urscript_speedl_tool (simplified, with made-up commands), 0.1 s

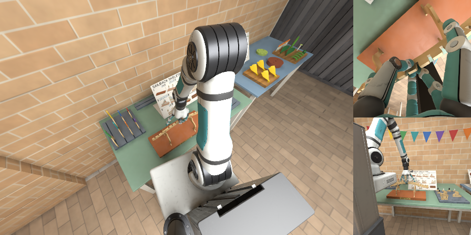R 26 736 473, 2 100 -1, 58 -2 -82, 2, tips 0 -8 145, 89 -29 145, 5 8 148, -6 8 148, -89 -29 145. Base. Camera 913, 0 83 56, 100 0 0

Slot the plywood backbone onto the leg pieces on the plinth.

speedl(in_tool([-0.003, -0.008, 0.009, -0.31, -0.01, -0.01]), a=5)
rq_move(228)
set_thumb([0.000, 0.000, 0.000])
set_index([0.000, 0.000, 0.000])
set_middle([0.000, 0.000, 0.000])
set_ring([0.000, 0.000, 0.000])
set_little([0.000, 0.000, 0.000])
set_base([0.000, 0.000, 0.00])
